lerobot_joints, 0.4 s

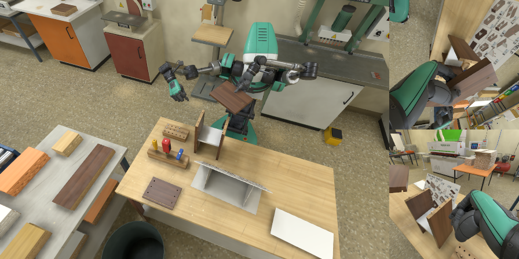R joints 100 49 -36 54 102 -91 2, 616 -329 378, -6 65 -76, 94 30 18, 0, tips 21 44 80, 17 47 124, 6 44 74, -10 40 66, -22 39 60. L joints 154 23 -98 93 -73 66 45, 538 -62 451, 86 -49 -13, 11 -7 99, 9, tips 15 -34 124, 24 -58 125, 6 -58 125, -10 -43 56, -22 -42 51. Torso joints 176. Base. Camera 1412 -23 1209, -58 -18 -80, -34 94 3
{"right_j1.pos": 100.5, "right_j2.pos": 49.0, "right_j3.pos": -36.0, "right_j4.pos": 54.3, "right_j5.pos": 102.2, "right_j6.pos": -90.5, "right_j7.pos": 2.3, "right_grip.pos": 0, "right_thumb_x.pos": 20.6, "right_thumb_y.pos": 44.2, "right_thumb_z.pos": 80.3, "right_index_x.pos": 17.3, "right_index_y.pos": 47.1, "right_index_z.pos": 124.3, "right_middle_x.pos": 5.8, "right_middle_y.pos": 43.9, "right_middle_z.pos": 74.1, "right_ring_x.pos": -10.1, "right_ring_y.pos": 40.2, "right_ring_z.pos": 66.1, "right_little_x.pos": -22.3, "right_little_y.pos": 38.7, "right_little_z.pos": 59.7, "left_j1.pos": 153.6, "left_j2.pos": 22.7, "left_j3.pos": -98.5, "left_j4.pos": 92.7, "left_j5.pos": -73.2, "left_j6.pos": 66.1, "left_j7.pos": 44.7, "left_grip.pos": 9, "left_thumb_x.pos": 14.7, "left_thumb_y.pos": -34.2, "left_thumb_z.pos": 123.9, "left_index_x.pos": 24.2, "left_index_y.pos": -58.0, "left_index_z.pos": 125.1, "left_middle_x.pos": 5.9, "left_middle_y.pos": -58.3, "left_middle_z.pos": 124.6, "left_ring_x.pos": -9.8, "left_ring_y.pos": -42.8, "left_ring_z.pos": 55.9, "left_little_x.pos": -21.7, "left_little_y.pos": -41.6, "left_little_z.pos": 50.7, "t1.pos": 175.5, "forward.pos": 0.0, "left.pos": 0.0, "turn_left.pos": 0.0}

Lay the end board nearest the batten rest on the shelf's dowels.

{"right_j1.pos": 100.3, "right_j2.pos": 49.0, "right_j3.pos": -35.9, "right_j4.pos": 54.3, "right_j5.pos": 102.2, "right_j6.pos": -90.5, "right_j7.pos": 2.3, "right_grip.pos": 0, "right_thumb_x.pos": 20.6, "right_thumb_y.pos": 44.4, "right_thumb_z.pos": 80.4, "right_index_x.pos": 17.6, "right_index_y.pos": 47.7, "right_index_z.pos": 124.4, "right_middle_x.pos": 5.8, "right_middle_y.pos": 43.9, "right_middle_z.pos": 74.0, "right_ring_x.pos": -10.1, "right_ring_y.pos": 40.1, "right_ring_z.pos": 65.6, "right_little_x.pos": -22.1, "right_little_y.pos": 38.4, "right_little_z.pos": 59.9, "left_j1.pos": 150.7, "left_j2.pos": 4.5, "left_j3.pos": -104.1, "left_j4.pos": 78.8, "left_j5.pos": -84.8, "left_j6.pos": 67.4, "left_j7.pos": 64.2, "left_grip.pos": 0, "left_thumb_x.pos": 21.7, "left_thumb_y.pos": -82.3, "left_thumb_z.pos": 92.8, "left_index_x.pos": 17.9, "left_index_y.pos": -29.0, "left_index_z.pos": 108.5, "left_middle_x.pos": 4.4, "left_middle_y.pos": -34.4, "left_middle_z.pos": 110.4, "left_ring_x.pos": -9.9, "left_ring_y.pos": -43.0, "left_ring_z.pos": 55.8, "left_little_x.pos": -21.1, "left_little_y.pos": -41.2, "left_little_z.pos": 51.1, "t1.pos": 176.1, "forward.pos": 0.0, "left.pos": -0.1, "turn_left.pos": 0.0}
